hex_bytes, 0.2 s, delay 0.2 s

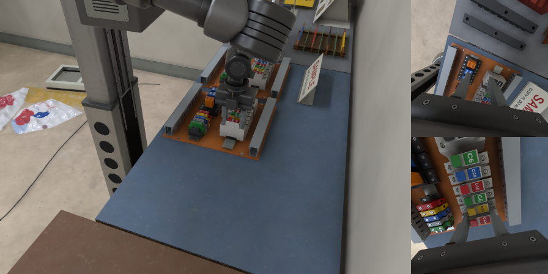R 91 640 800, 0 100 0, 94 0 -34, 44. L 191 540 1334, -1 100 0, 99 0 -16, 39. Base. Camera 712, 0 66 75, 100 -1 0

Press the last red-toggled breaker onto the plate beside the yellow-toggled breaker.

80280086E800800800B5A800800800800800800A56800800800
